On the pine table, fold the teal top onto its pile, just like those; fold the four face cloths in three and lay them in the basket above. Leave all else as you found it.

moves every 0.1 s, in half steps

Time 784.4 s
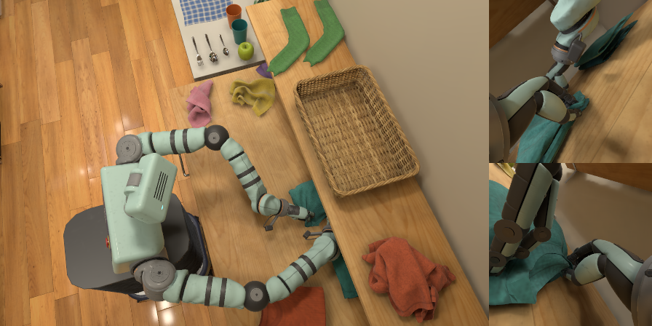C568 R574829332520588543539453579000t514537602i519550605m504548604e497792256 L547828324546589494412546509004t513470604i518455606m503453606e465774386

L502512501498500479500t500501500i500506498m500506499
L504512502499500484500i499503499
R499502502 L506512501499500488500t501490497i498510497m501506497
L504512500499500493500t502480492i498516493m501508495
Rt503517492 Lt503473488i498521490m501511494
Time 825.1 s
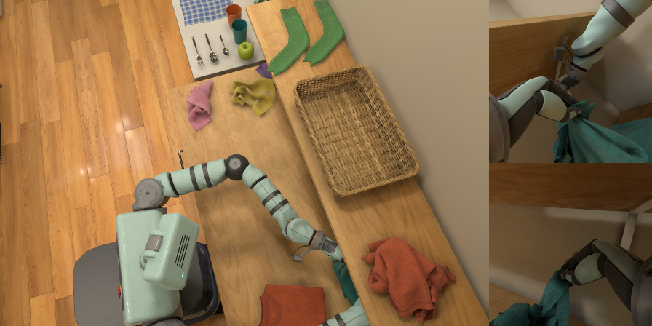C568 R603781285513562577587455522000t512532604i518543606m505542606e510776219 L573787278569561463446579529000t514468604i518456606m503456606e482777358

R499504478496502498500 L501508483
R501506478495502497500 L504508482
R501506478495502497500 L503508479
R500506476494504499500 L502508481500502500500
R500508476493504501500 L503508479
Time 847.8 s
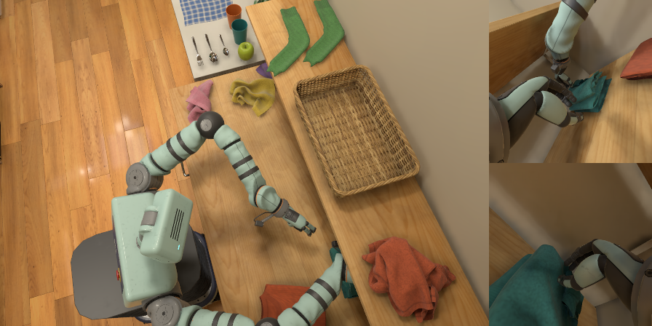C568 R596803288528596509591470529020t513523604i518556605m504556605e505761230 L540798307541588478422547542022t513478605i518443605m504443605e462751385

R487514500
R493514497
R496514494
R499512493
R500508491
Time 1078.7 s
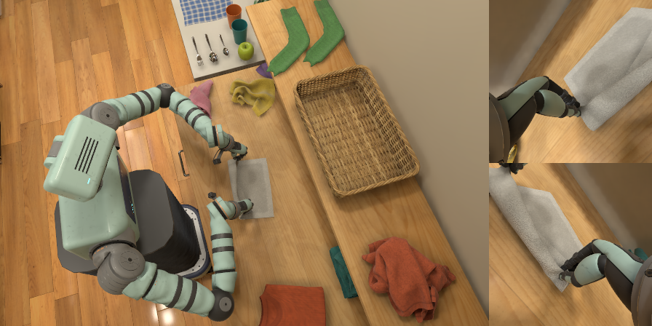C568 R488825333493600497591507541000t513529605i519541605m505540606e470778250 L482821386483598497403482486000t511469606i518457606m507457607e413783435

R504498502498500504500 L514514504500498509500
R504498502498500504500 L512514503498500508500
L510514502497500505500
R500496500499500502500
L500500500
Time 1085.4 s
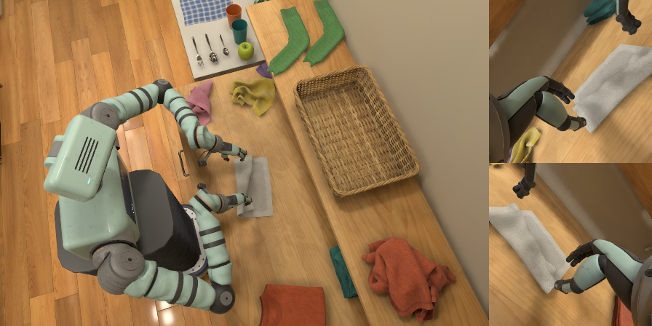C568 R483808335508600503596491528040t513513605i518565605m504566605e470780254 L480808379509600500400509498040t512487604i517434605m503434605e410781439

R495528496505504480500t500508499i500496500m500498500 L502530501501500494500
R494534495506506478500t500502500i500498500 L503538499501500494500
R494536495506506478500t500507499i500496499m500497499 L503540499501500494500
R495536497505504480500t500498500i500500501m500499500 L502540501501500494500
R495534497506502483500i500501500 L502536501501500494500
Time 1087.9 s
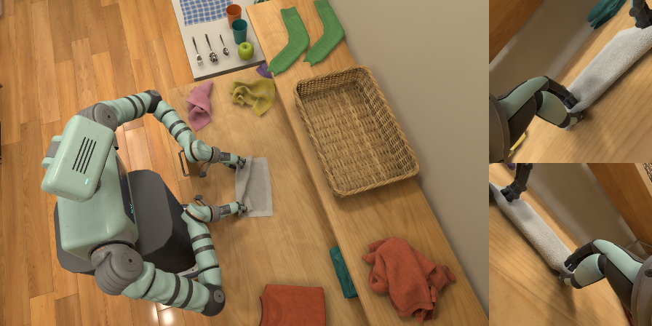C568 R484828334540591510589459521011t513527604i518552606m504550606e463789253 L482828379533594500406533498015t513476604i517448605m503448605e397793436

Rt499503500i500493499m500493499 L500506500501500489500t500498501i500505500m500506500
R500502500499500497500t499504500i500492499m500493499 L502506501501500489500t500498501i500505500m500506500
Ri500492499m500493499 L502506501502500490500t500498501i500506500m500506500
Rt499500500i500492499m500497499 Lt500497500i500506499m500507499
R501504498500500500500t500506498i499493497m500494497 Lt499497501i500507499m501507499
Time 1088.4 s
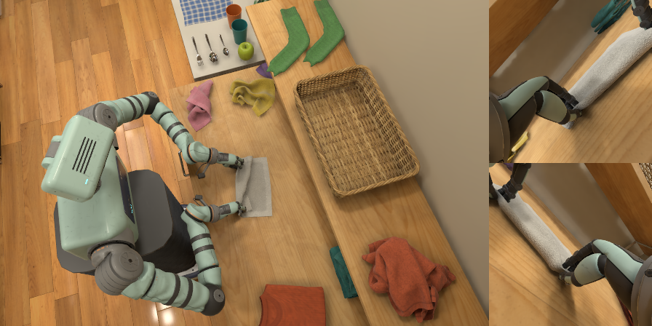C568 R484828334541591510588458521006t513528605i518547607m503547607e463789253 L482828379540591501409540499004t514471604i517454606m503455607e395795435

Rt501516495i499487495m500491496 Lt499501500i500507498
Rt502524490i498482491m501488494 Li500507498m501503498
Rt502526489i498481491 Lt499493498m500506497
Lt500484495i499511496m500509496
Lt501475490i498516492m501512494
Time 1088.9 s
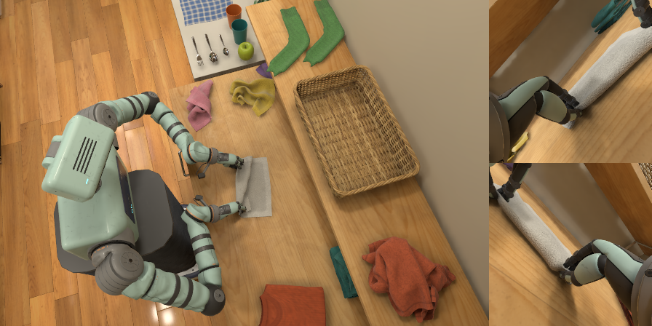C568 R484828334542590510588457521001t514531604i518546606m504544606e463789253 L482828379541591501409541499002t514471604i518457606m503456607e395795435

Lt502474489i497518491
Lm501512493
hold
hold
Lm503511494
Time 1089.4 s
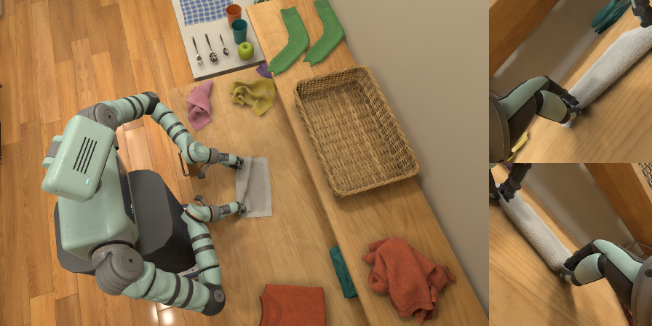C568 R484828334542590510588457521001t514531604i518546606m504544606e463789253 L483828379541591501409541499000t514470604i519457606m501457606e394795435

R501500498 L500502500
R504488500499498502500 L500490500499498502500e507494503
R506476501499496502500 L500476500498498504500
R509468500501494503500 L500464500498498504500
R511462501501494503500e520472494 L500460500500498504500
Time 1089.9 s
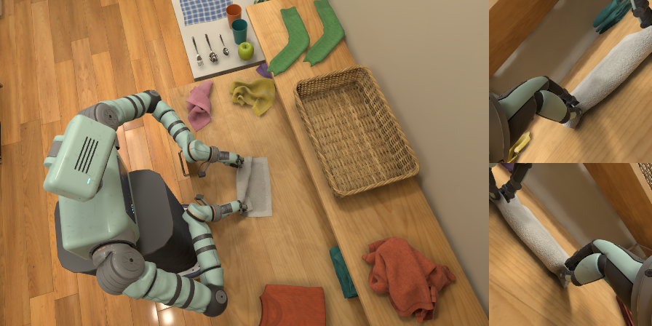C568 R486825335540591511588459523001t514531604i518546606m505544606e465787252 L483824380539592501408539497000t515470604i519456606m504458606e396793436

R513456501499494502500e522468495 L500456500501498503500
R514458502499492502500e520466494 L504456502501498503500
R517456501498492504500e524458491 L506456501501496503500
R522454501497490505500 L509454500499496502500
R526456501497490505500 L511454501498496504500
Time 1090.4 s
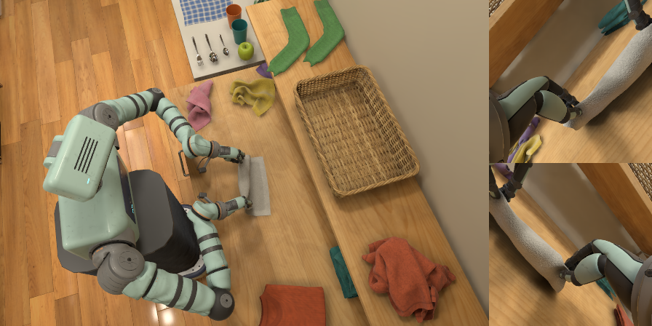C568 R490813335536592513587462531001t514531604i518546606m505544606e471776250 L484813380536593502407536495000t515470604i519456606m504458606e401790436

R526454501497490505500 L513456501
R525452503500490504500 L513454500501498503500e530482501
R525452503500490504500 L513452500e530480501
R525452503499492502500 L514452502e527482499
R523452502500494500500 L513454501e524482500
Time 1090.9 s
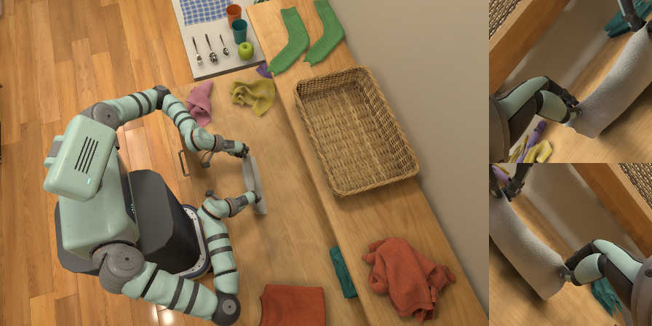C568 R498801336531594515586466539001t515531604i517546606m505543606e476764246 L489801381534594503406534493000t515470604i519456606m504458606e408786436

R522454501500494500500 L513454501e524482500
R522454501501494498500 L513454501499500497500e522482499
R521458503501496498500 L513456501e521482498
R521460503501496498500 L513460501501500498500e521482498
R519460502501496498500 L513462501502500496500e519482498
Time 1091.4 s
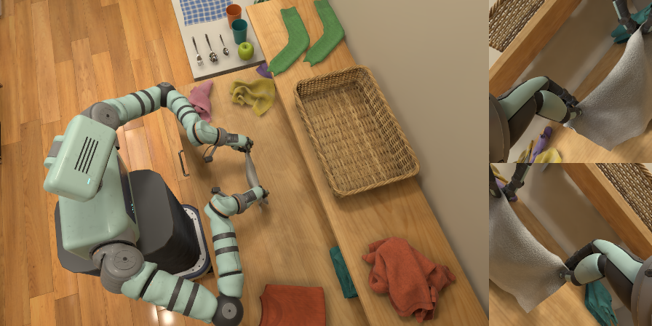C568 R504790337531594516583465543001t515531604i517546606m505543606e477754245 L493790381535594502407535493000t515470604i519456606m504458606e414781436

R517464501502498496500 L511462501
R514466502502498496500 L509466500499500497500
R511472501502498496500 L508472502499500497500
R506482501 L505482503
L500492500501498498500
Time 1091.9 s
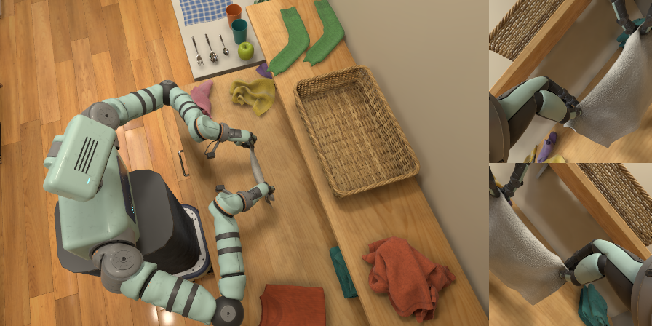C568 R509782337533593518582462544001t515531604i517546606m505543606e478750244 L496782381537593502407537494000t515470604i519456606m504458606e418778436

R498496499
hold
hold
hold
hold
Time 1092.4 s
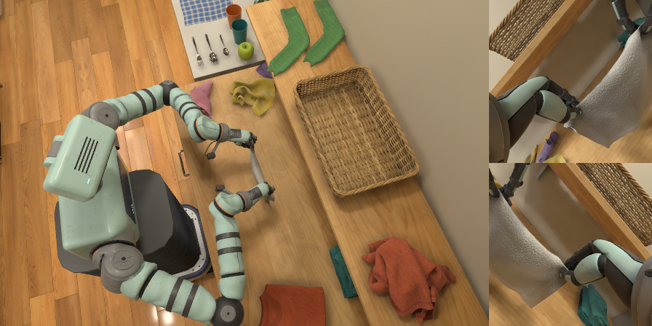C568 R509782337533593518582462544001t515531604i517546606m505543606e478750244 L496782381537593503408538493000t515470604i519456606m504458606e418778435

hold
hold
hold
hold
hold
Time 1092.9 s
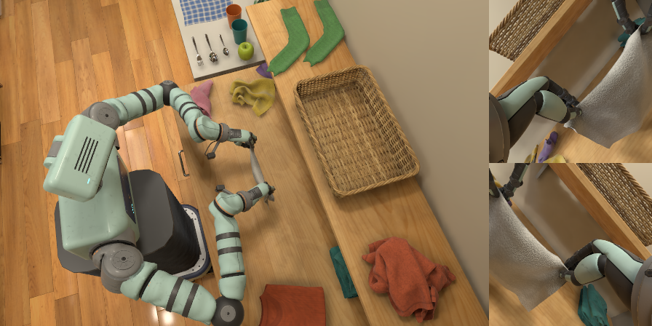C568 R509782337533593518582462544001t515531604i517546606m505543606e478750244 L496782381537593503408538493000t515470604i519456606m504458606e418778435

hold
hold
hold
hold
hold
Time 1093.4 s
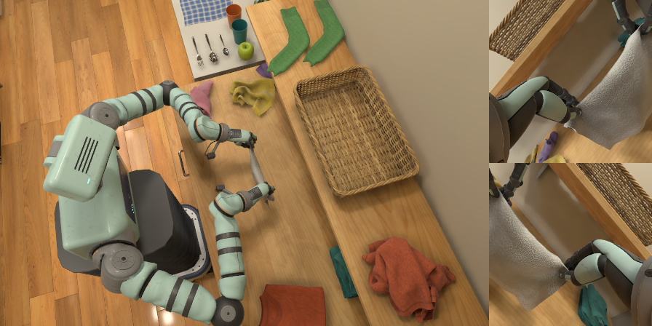C568 R509782337533593518582462544001t515531604i517546606m505543606e478750244 L496782381537593503408538493000t515470604i519456606m504458606e418778435

hold
hold
hold
hold
hold
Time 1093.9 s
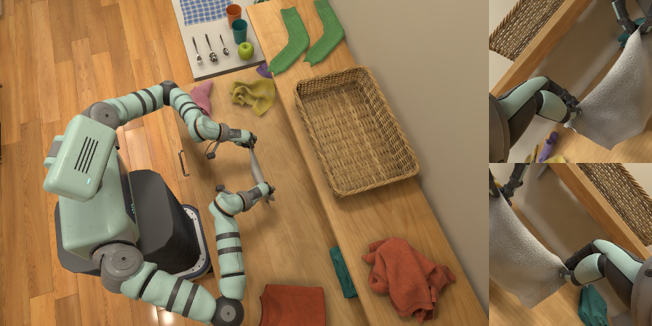C568 R509782337533593518582462544001t515531604i517546606m505543606e478750244 L496782381537593503408538493000t515470604i519456606m504458606e418778435

hold
hold
hold
R502470501502500496500e504480502 L502470501500500496500
R505442503504500491500 L505442503501500489500
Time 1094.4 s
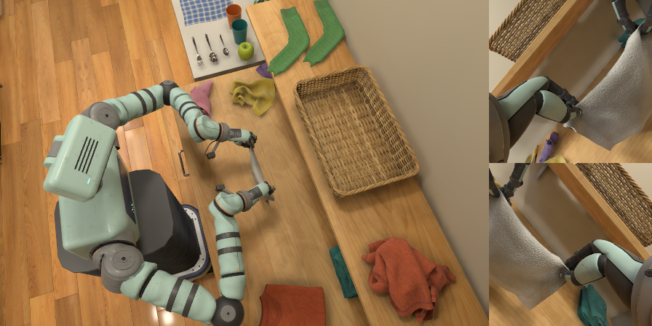C568 R509780337534592519581461544001t515531604i517546606m505543606e478748244 L496780381539592503408539493000t515470604i519456606m504458606e418777435

R505428503508500488500 L507428503502500486500
R508422502509500486500 L507422503502500486500
R510416502507500485500 L507416503500500485500e520464505
R510412502507500485500 L509412504501500483500e520460505
R510408502509500484500 L511406505502500481500e523460502
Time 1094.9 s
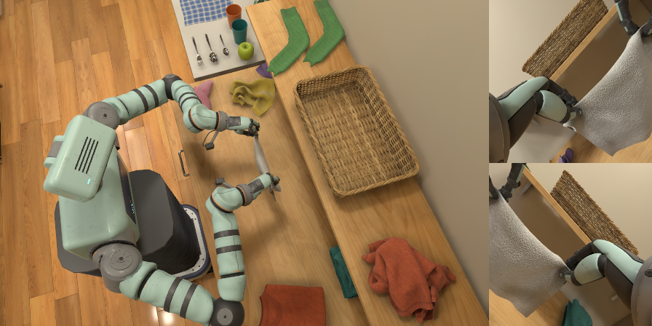C568 R512758338545586524576449541001t515531604i517546606m505543606e479739243 L499758383551586504414551494000t515470604i519456606m504458606e424768436

R510402502509500484500 L512402503501500483500e525458498
R512398503508500484500 L512398503501500483500e524456496
R512396503508500484500 L510396502502500481500e522454495
R512396503510500483500 L510396502502500481500e522452495
R511394505510500483500 L511394505500500480500e520452494
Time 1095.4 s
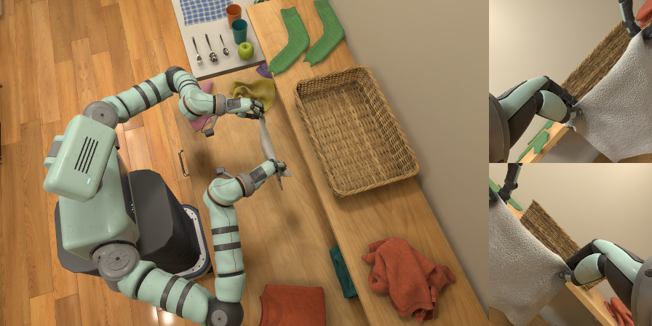C568 R516734339556577530568436537001t515531604i517546606m505543606e478729244 L503734383563577505423564495000t515469604i519456606m504458606e431755435

R512394503509500484500 L511396505500500480500e519452493
R512396503509500484500 L511398505501500483500i497519491
R514400504507500485500 L514398504503500484500
R514402504506500487500e499464517 L515400505500500485500
R515406505508500488500e497466521 L515408505500500487500
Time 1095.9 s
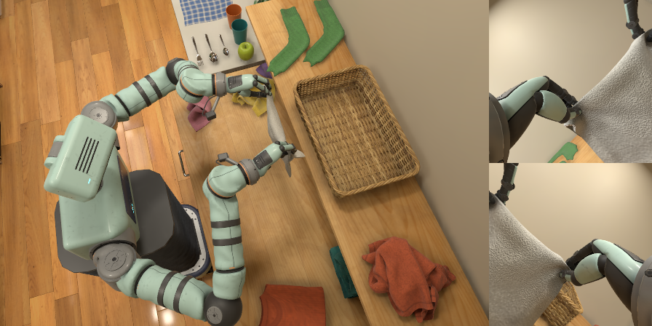C568 R521703341566566536558425531001t515532604i517546606m505544606e478719248 L509703385575566505435575495000t515469604i518455606m504458606e436741432

R517410506507500490500 L515412505501500487500
R517418506504500491500 L517416506501500489500
R517424506504500491500 L519424507500500491500
R519430507503500493500 L519430507502500492500
R517438506503500495500 L515440505502500492500
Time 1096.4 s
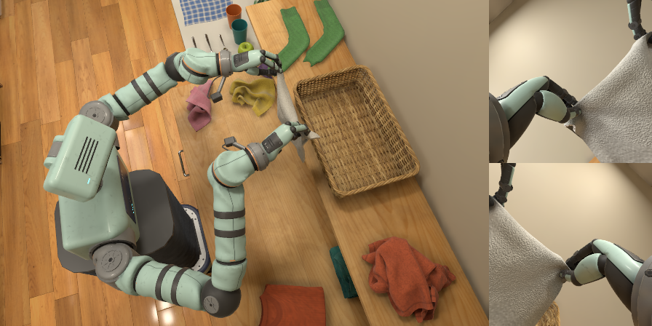C568 R527681343571559538552419528001t515532604i518546606m505544606e477711255 L515681387580559506441581496000t514469604i518455606m504458606e439728427

R507462503 L507462503
R498486499503500497500
R496496498
hold
hold
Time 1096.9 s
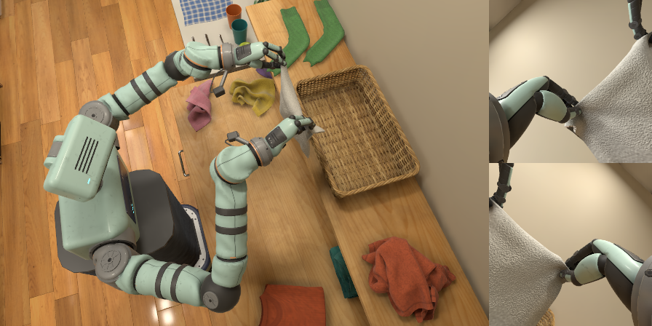C568 R529677343572557539551418527001t515532604i518546606m505544606e477710256 L516677387582557506443582496000t514469604i518455606m504458606e439725425

B501498500
B503489502
B506477504
B508471504
B507475503
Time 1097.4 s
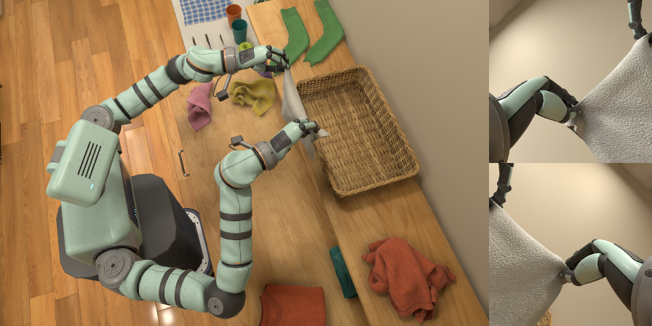C568 R532677338572557540550418528001t515532604i518546606m505544606e482710250 L519677382582557506443582495000t514469604i518455606m504458606e443725418

R502498490500500500500
hold
hold
hold
hold
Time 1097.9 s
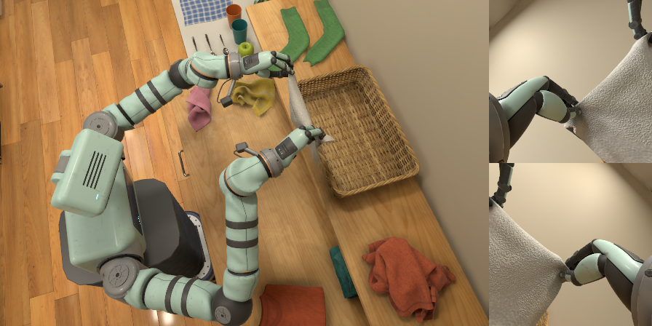C568 R533676337572557539550418528001t515532604i518546606m505544606e484709248 L520677381582557507443582494000t514469604i518455606m504458606e444726417

hold
hold
hold
hold
hold
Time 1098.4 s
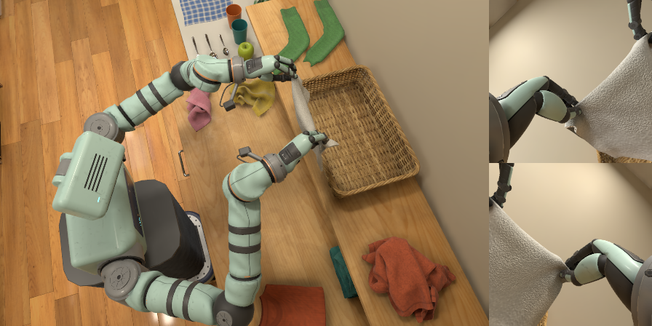C568 R535677334572557540550418527001t515532604i518546606m505544606e484710248 L522677378582557507443582495000t514469604i518455606m504458606e444726416

hold
hold
hold
hold
hold
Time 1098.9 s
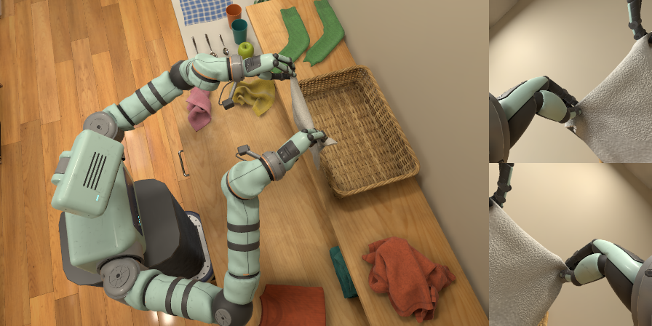C568 R535677335572557540550418528001t515532604i518546606m505544606e484710248 L521677379582557507443582495000t514469604i518455606m504458606e444726416

hold
hold
hold
hold
hold
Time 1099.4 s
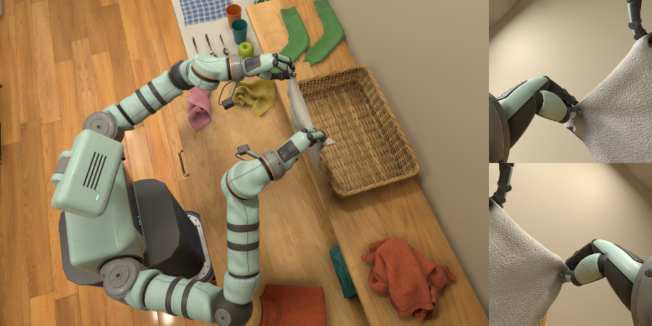C568 R535677335572557540550418528001t515532604i518546606m505544606e484710248 L521677379582557507443582495000t514469604i518455606m504458606e444726416

hold
hold
hold
hold
hold
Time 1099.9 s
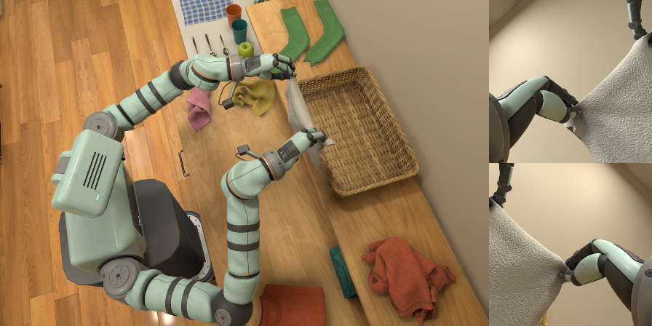C568 R535677335572557540550418528001t515532604i518546606m505544606e484710248 L521677379582557507443582495000t514469604i518455606m504458606e444726416

hold
hold
hold
hold
hold
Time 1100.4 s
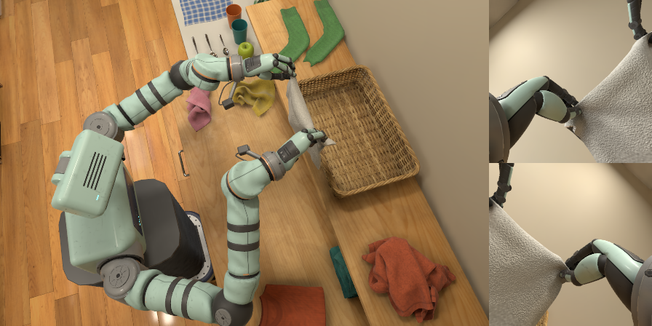C568 R535677335572557540550418528001t515532604i518546606m505544606e484710248 L521677379582557507443582495000t514469604i518455606m504458606e444726416

hold
hold
hold
hold
hold
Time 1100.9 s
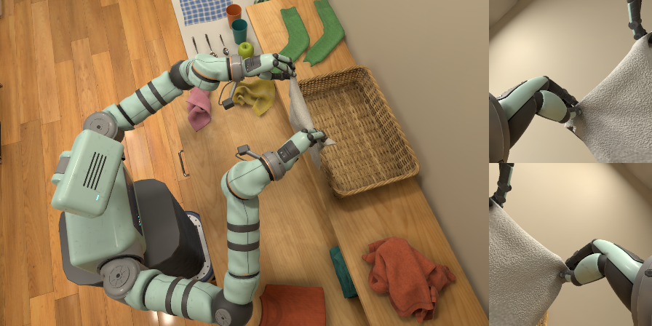C568 R535677335572557540550418528001t515532604i518546606m505544606e484710248 L521677379582557507443582495000t514469604i518455606m504458606e444726416

hold
R512496503 L512496503
R526496505501500498500 L526496505501500498500
R534496507 L536496508
R536496508501502498500 L540496509499502497500
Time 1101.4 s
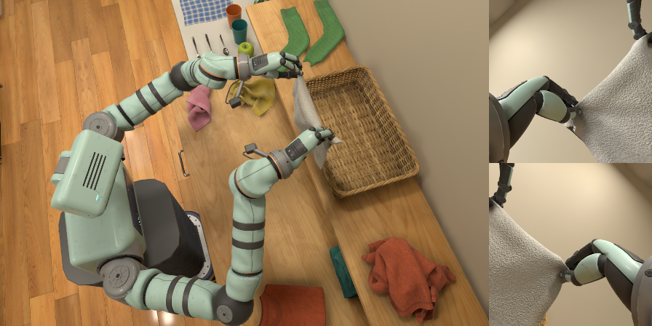C568 R539677336572557540550418528001t515532604i518546606m505544606e485711250 L525677380582557507443582495000t514469604i518455606m504458606e445725414

R538496509 L540496509
R542496510 L540496509
R543496511 L543496511
R543496511 L545496512501500498500
R547500513 L549500514
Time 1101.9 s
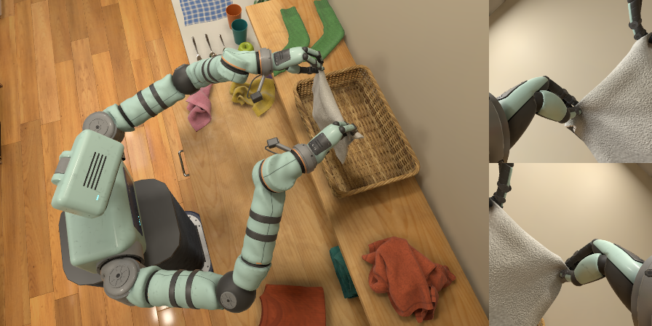C568 R551676339572557539550418527001t515532604i518546606m505544606e486711257 L538677383582557506444582496000t514469604i518455606m504458606e447723410

R551502514 L551504514
R552508515 L552510517499500502500
R550514516497502501500 L550514516
R542520513497502503500 L542520513499500502500
R536524512498500504500 L534522511500500504500
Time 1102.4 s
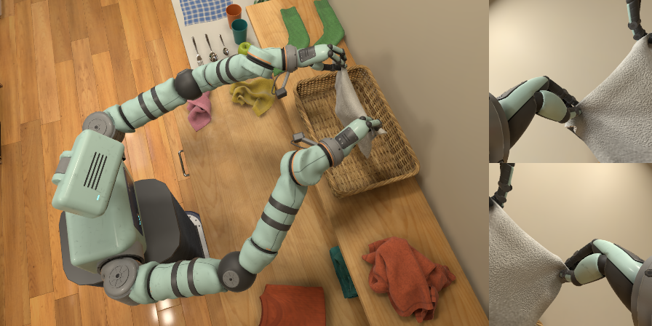C568 R566680343572558538551419528001t515532604i518546606m505544606e486711268 L553680387582558506443582496000t514469604i518455606m504458606e450719403

R531530510497500505500 L531530510500500509500
R525536507496500509500 L525536507499500511500
R520540505495500511500 L520542505499500513500
R515542507492500512500 L515544505499500513500
R509542504493500510500 L509542504499498511500
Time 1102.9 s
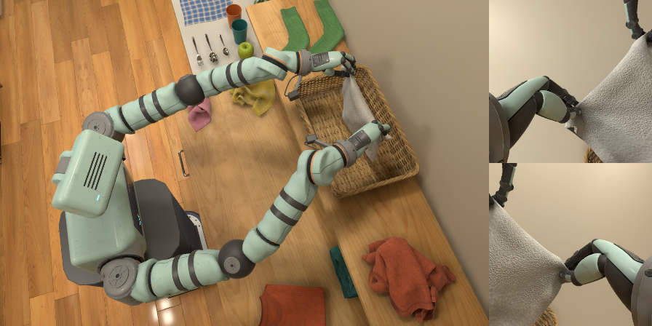C568 R575692345566566535558425532001t515532604i517546606m505544606e486713275 L562692389575566505434575495000t514469604i518455606m504458606e452718397

R502538501496500509500 L502538501499498511500
R493534497496500509500e504508495 L493534497499500511500
R485528495497500507500 L485528495498500508500
R486516496 L486514498
L492502498
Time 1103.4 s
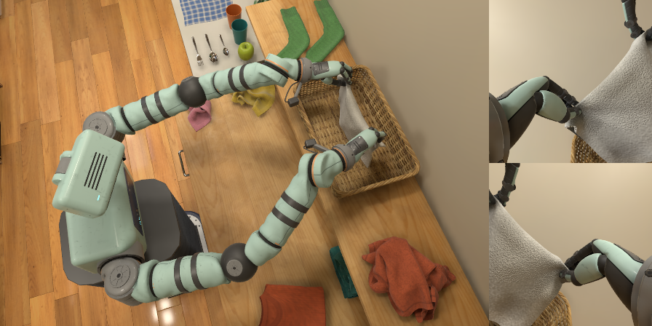C568 R575701345561572533563430534001t515531604i517546606m505544606e487716272 L562701389570572505429570494000t514469604i518455606m504458606e452723399

hold
hold
hold
hold
R495496497
